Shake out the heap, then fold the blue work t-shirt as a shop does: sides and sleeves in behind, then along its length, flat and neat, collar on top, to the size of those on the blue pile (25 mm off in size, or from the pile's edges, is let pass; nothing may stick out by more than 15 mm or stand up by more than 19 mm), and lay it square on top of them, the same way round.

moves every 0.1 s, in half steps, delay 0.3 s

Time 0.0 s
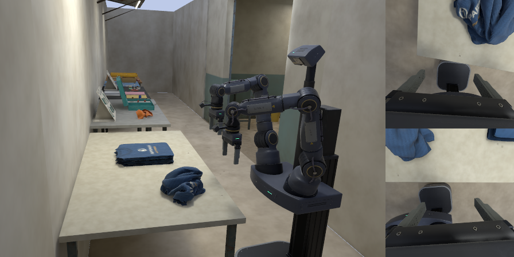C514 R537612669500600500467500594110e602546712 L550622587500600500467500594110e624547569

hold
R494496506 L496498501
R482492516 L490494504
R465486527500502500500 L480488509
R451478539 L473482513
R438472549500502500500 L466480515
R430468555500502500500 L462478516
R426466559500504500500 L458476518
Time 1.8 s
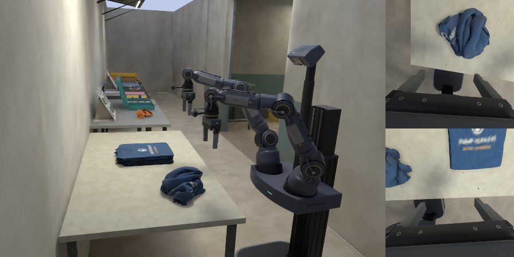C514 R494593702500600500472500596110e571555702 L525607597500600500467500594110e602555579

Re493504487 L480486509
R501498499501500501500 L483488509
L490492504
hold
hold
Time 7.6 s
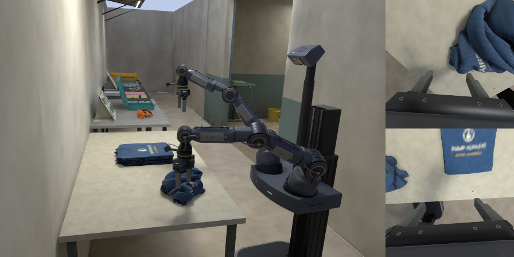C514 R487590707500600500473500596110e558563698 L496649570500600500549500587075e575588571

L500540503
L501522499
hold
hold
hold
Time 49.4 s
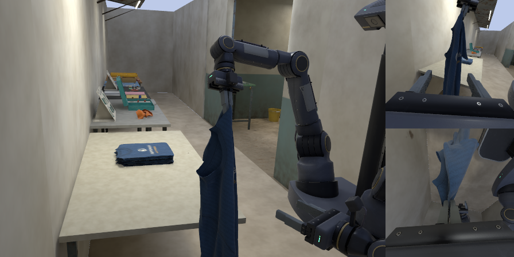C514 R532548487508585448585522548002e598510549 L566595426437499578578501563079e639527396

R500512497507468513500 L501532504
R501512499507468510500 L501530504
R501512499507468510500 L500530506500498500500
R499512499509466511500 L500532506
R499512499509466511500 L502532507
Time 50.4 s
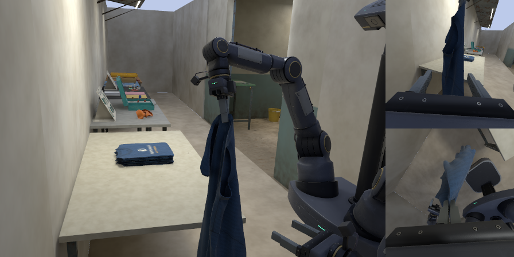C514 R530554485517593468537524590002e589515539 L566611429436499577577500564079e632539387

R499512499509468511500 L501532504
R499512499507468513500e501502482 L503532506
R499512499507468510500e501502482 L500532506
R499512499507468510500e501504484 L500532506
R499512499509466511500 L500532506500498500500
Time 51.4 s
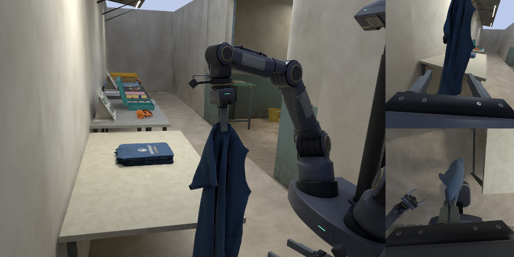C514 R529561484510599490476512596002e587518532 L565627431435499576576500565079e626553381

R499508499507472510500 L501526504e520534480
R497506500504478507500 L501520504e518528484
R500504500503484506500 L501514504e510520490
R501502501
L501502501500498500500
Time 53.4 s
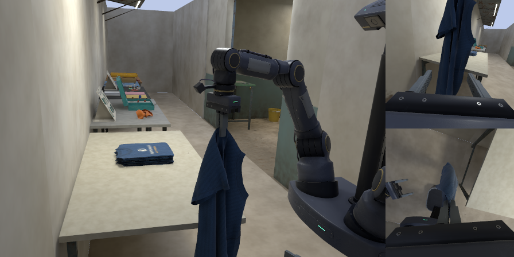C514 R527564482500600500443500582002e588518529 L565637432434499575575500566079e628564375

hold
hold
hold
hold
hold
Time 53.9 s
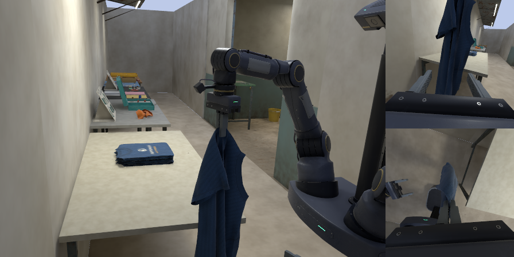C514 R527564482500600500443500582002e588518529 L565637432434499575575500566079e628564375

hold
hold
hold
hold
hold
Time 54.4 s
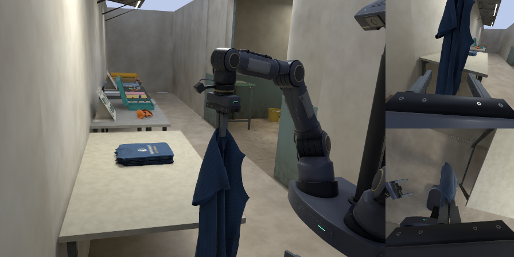C514 R527564482500600500443500582002e588518529 L565637432434499575575500566079e628564375

hold
hold
hold
hold
hold
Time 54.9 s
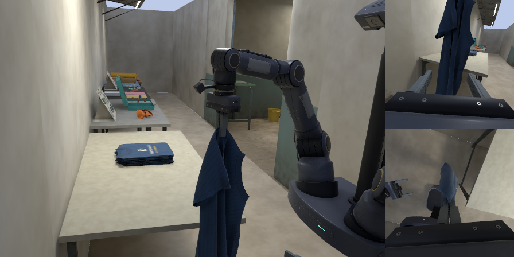C514 R527564482500600500443500582002e588518529 L565637432434499575575500566079e628564375

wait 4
R500496503500504503500 L500498503e508502497
R497492503499508504500 L500496506499498499500e516502496
R494488500499510507500 L500494508499496499500e520500494
R492484500499512510500 L502490510497496500500e528500491
R490480502499516510500 L500490511499494499500e537504488
R489478503499518510500 L500490511499492499497e542506488
R486478503500520511500 L499488513499492499500e545508488
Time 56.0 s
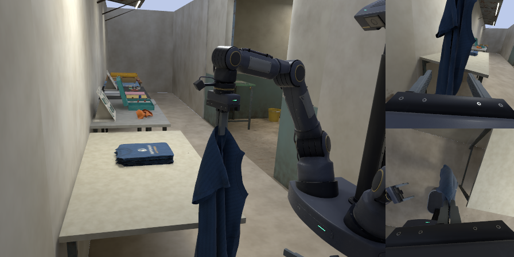C514 R526563482497600500448499586002e589517529 L565636433433500574574500567079e631564375

R487478502499520513500 L500488511497494497500e547508489
R487478502499520513500 L500488511497494497500e547512489
R489478503497520511500 L499488513497494497495e545516491
R487476502497520511500 L497488511499492499500e547518489
R487476504499520513500 L500488511499492499500e548522491
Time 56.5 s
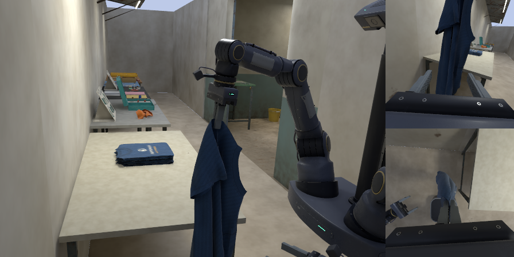C514 R522557482487599500463495593002e591517528 L564633436429503570570500572079e641566372

R487476502499520513500 L500488511499494499500e547528492
R487478502500518511500 L500488511497494497500e547530495
R489478503499518510500 L499488513499494496500e547532495
R489478503497520511500 L499488513497492497496e545536497
R489476503499520513500 L499488513499492499500e545542497
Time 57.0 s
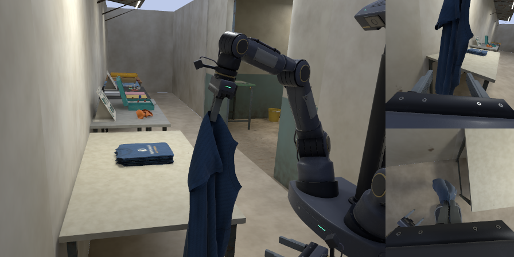C514 R518551482477597502481494598002e592516527 L563630438424506565565500576074e653571369

R486478503499520513500 L500488511499494499500e541548501
R489478503499520513500 L500488511499494499500e544550501
R487476504499520513500 L500488511497492497500e542554505
R489476503499518510500 L499488513497492497500e537558505
R489476503499518510500 L499488513499494499497e535560507
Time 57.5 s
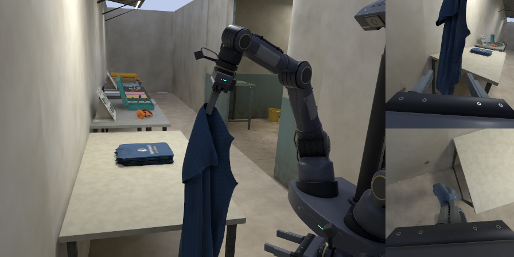C514 R515546483468595505499494600002e593517524 L563627441421508560561500580070e665582369

R487478504499520513500 L499488513499494499500e531566511
R487476504499520513500 L500488511497492497500e530574515
R489476503499520513500 L500488511497492497500
R487478504497520511500 L500488511499494499500
R489478503499518510500 L500490511499494499500
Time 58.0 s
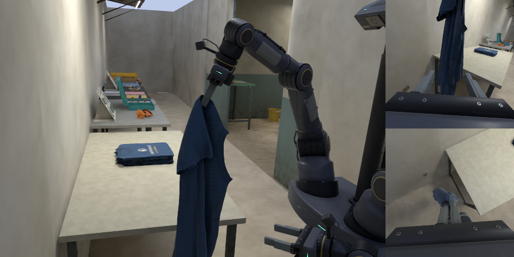C514 R511540483460591511517496599002e592518520 L562624444417511555555500583067e674597371

R490482504499516510500 L499490510499494499497e506554517
R492486503500512508500 L499492507499494499500
R496488504500508506500 L500494506
R499494501500504503500
R501498501
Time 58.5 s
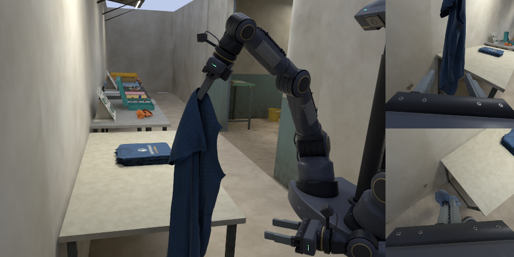C514 R508535483454587516532500595002e589523515 L562621446414514550550500586067e678615376

hold
hold
hold
hold
hold
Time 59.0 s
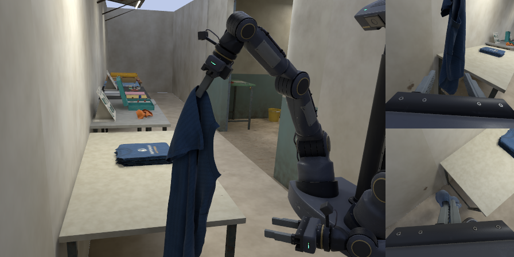C514 R508533484453586517535500594002e588524514 L562621447414514549550501587064e678617376

hold
hold
hold
hold
hold
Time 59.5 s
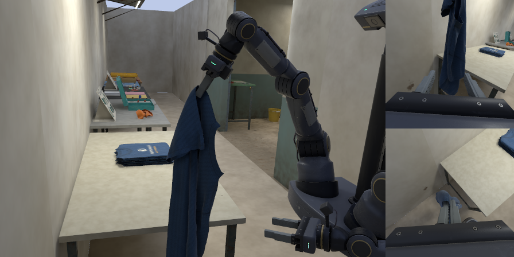C514 R508533483453587517534500594002e588524514 L562621447414514549550501587064e678617376

hold
hold
hold
hold
hold
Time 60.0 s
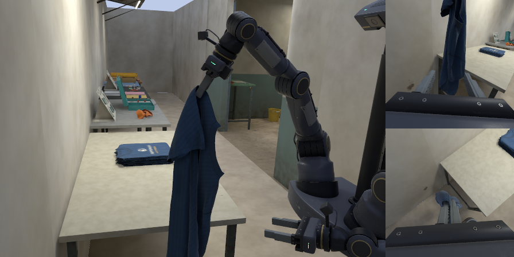C514 R508533483453587517534500594002e588524514 L562621447414514549550501587064e678617376

hold
hold
hold
hold
L494500506
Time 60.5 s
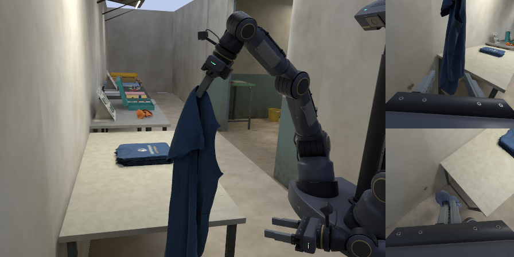C514 R508533483453587517534500594002e588524514 L562621447414514549550501587064e678617376

L486500511500498500497e477526503
L473500516e460536503
L465500519500498500500e448540505
L459502522500498500495e441542506
L458502526500496500495e434538508
L458502523e435530506
L462500522e442520505
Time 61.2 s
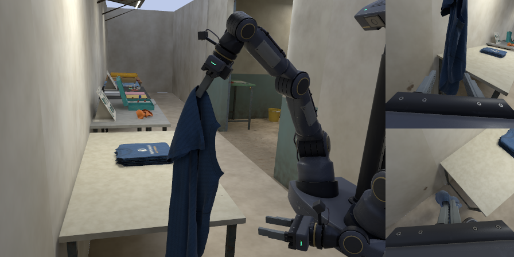C514 R508533483453586517534500594002e588524514 L557621449414514548549500587061e671623377

L471500516500498500500e455512503
L480500514e466506503
L490500507
hold
hold
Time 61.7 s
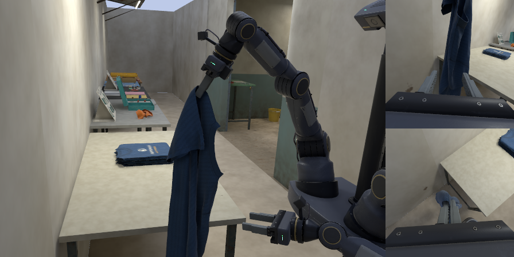C514 R508534483453587517534500594002e588524514 L546621454413514547547500588056e656630378

hold
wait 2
L494500506
L485498510500502500500e474484492
L472496515500506500500e459468485
L466494517500508500500e449464487
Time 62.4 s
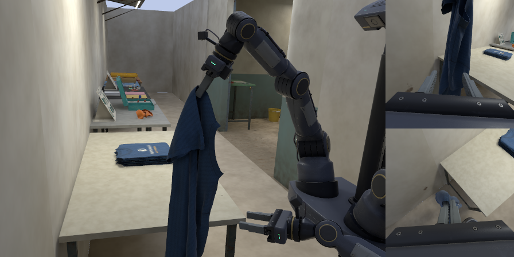C514 R508533483453587517534500594002e588524514 L545621455412514546547500588056e654630378

L461494520500508500500e443472492
L456494522500508500500e441472495
L454494522500510500500e441468498
L454494522499510501500
L456494522499510501500
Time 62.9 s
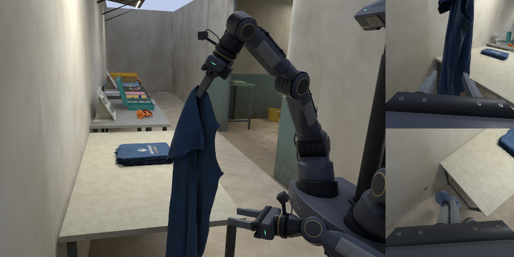C514 R508533483453586517534500594002e588524514 L536620459415514551552500586056e643624376

L463494520500508500500
L472496515500506500500
L480496512500504500500
L492498506
hold
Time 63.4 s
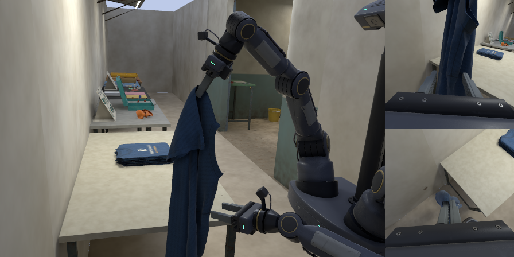C514 R508534483453587517534500594002e588524514 L525618464420514558559500581056e629615376

hold
hold
L500502508
L496506516
L489508523
L483510526
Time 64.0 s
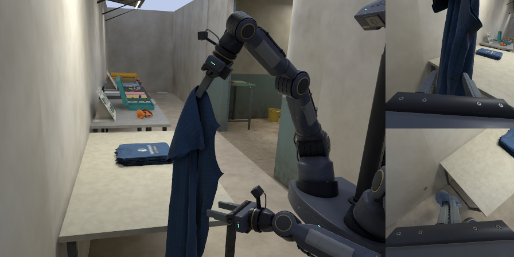C514 R508534483453587517534500594002e588524514 L523618465420514559560500580056e625613376

L478510526
L476510524
L479508519e476514516
L486506514e483510512
Le493506507
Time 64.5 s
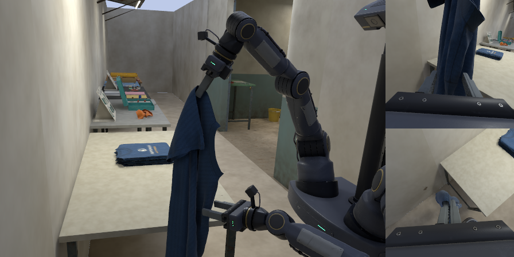C514 R508534483453587517534500594002e588524514 L519620470420514559560500580056e620617380

L500500503
hold
L501500501
hold
hold
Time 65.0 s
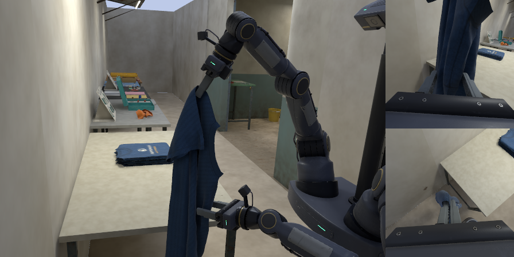C514 R508533484453587517534500594002e588524514 L515621473420514559559500580056e616619382

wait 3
L499502504500500500494
L493504507500500500460
L496504507500500500460
L500502503500500500460
L503500500500500500460
L501500501500500500465
hold
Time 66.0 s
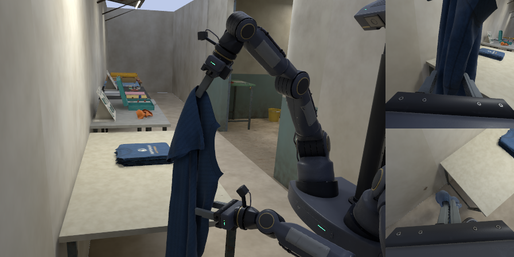C514 R507534484453587517534500594002e588524514 L514622474420514559560500580049e615620383

L501500501
hold
hold
hold
hold
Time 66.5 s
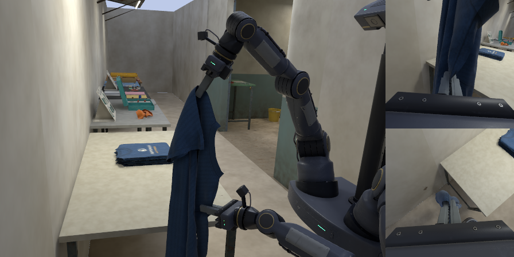C514 R508534483453587517534500594002e588524514 L514622474420514559560500580003e615620383

hold
hold
hold
hold
hold
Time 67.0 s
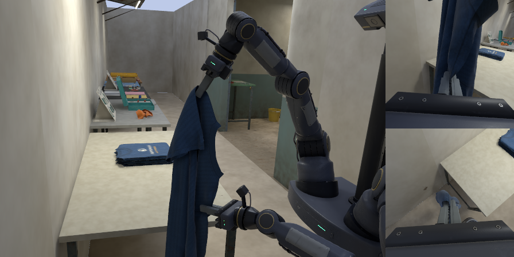C514 R508534483453587517534500594002e588524514 L514622474420514559560500580003e615620383

hold
hold
hold
hold
hold
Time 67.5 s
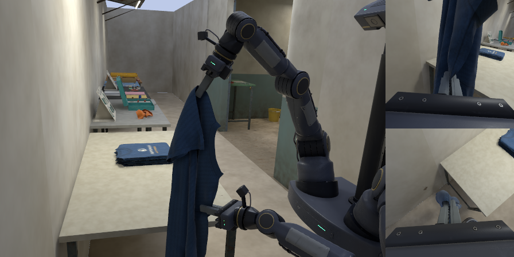C514 R508534483453587517534500594002e588524514 L514622474420514559560500580003e615620383

R497502500 L508502500497498497500
R491508497497498500500 L517504500496496493500
R486514495496496499500 L525506500494494489500e508506497
R482516493494496500500 L534506500494492486500e510508498
R477522492494494500500 L540506499493490485500
R476526490494494500500 L542506499493488482500
R476526490494492500500 L542506499491488480500
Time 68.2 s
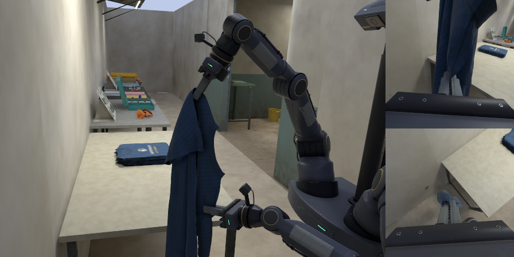C514 R505536482453587515533501594002e586525514 L518623473420520556557499582003e616620383

R476528488494492500500 L540506499491488480500
R477530489492494500500 L540504499491488480500e487480499
R479532488492494500500 L540504499491488480500e483478500
R479532490493492499500 L540502499490488479500e477474503
R480532489494492500500 L537500500491488480500e475466503
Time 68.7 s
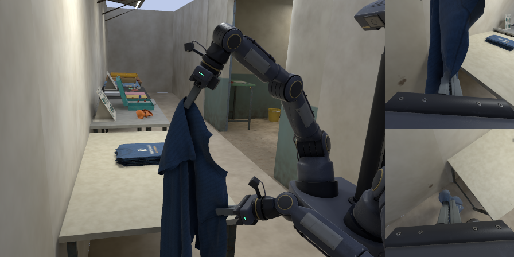C514 R498543479453588508527506596002e583527514 L528625473419537545548496588003e617618382

R481534488494492500500 L537498500491488480500e473462502
R481534488493492502500 L537498500491488480500e470460505
R481536488492492500500 L537498500490488479500e468462507
R481534490493494499500 L535500498490488479500e466464515
R483534489493494499500 L535498498491488480500
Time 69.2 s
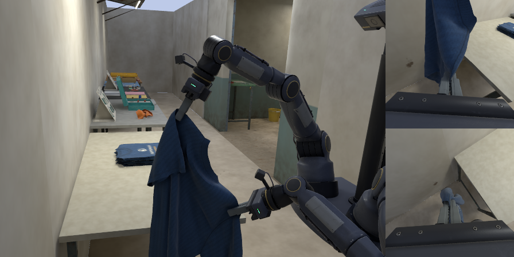C514 R492552476454589500521511597002e581528516 L537625472423554533537496593003e612611382

R484536487494492500500 L537498500491488480500
R486536489494492500500 L534496500491488480500
R486538489492492500500 L534494500491488480500
R486540489492492500500 L531494500491488480500e466466526
R489540489494492500500 L531494500491488480500e469472523
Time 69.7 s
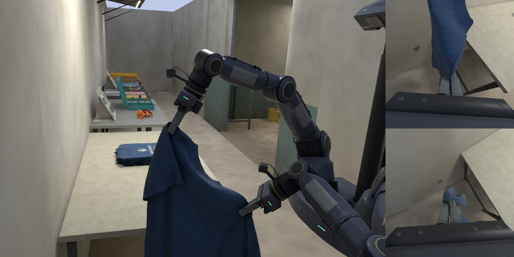C514 R487561473455589492515516598002e578529517 L546624472431570521527497596003e604601385

R490540487494494500500 L530492498490488479500e469466526
R490540487493494499500 L530490498490488479500e471466524
R491542489493492499500 L530490498491488480500e475464526
R491544489494492500500 L527492498491488480500e480452523
R493542487493492502500 L525488500491488480500e486434520
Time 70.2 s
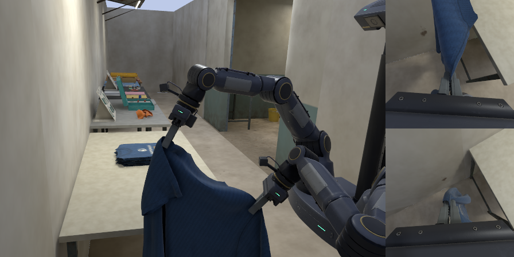C514 R483572469456588484509522597002e576531519 L554622471444582508516501599003e596592390

R494546489493492499500 L527488498491488480500e492430520
R496544490493492499500 L525486500491488480500e495428523
R497546489494492500500 L524486498491488480500e499428521
R498546487493494502500 L523486500491488480500e502430521
R497546489492494500500 L521486498491488480500e503436523
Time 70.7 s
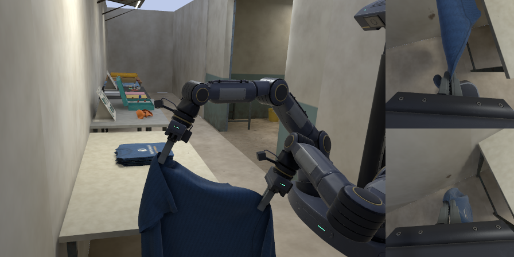C514 R481584466459588476502527596002e573533520 L561620470459591496506507600003e592579395

R500548489493492499500 L520484500491488480500e505440524
R503546489493492499500 L518482498491488480500e506444525
R503548489494494500500 L518482498491488480500e506448525
R503550489494492500500 L516482498491488480500e500462525
R506546489494492500500 L514484497493488482500e502466524
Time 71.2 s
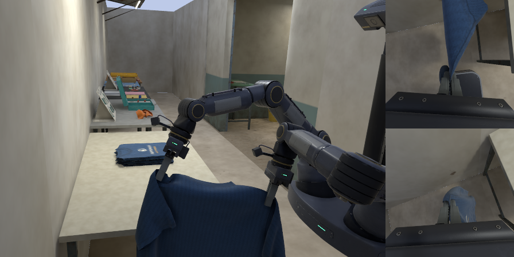C514 R480596463461587469496533594002e570535521 L566616470476596485498514599003e592561401

R506542491494494500500 L513484498493490485500e506462523
R506530491494496500500 L510486498493492487500e507466521
R504524496 L507490501496494490500e506474517
R504512499497498500500
L503498500
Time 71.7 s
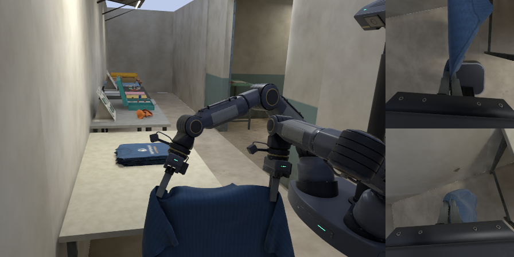C514 R481608460463585462491537592002e567538522 L569611469493597477491522597003e593550407

R501498501
hold
R501494499 L503494500
R503456491 L504456493e527464501
R503410483 L505412483e554434502
